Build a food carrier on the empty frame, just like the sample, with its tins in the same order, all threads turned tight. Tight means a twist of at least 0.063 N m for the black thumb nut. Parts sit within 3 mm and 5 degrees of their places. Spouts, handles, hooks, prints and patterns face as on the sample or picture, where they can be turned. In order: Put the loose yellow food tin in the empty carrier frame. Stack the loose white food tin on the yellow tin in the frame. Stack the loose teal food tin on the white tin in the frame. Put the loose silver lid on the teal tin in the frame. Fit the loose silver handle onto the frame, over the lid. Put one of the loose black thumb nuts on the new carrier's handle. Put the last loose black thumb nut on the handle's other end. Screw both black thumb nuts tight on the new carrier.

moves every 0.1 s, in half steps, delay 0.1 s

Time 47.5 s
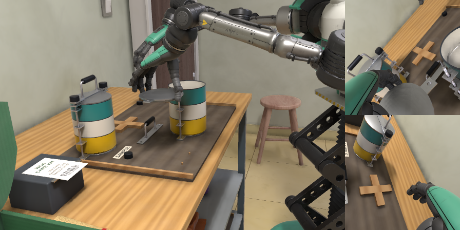C519 R488559551500600501409500458096t515474615i522619615m504620616r487621613l472616593e569532619 L493559469498600500578501438096t496515617i523395621m504392622r487379612l471383592e582534412

L545476600
L546486603500498500500e480488524
L546488603502498501500e477486529
L544498596502498501500
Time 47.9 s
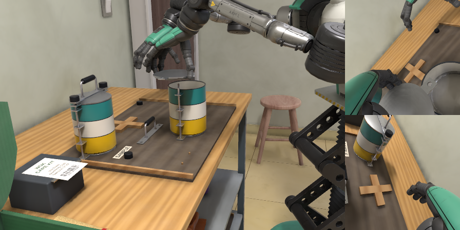C519 R488559551500600501409500458096t515474615i522619615m504620616r487621613l472616593e569532619 L502552489498600500579501439096t496515617i523395621m504392622r487379612l471383592e577531416

L538512581502498499500
L524528550
L510534520
L501522504
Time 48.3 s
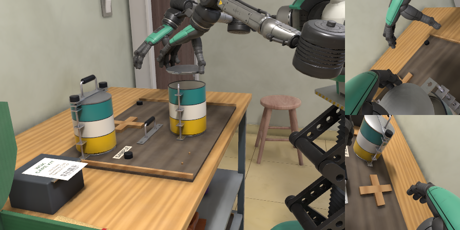C519 R488559552500600500409500458096t515474615i522619615m504620616r487621613l472616593e569532619 L510555506498600500580502440096t496515617i523395621m504392622r487379612l471383592e573531422

L499508498
hold
hold
L501502502502498499500
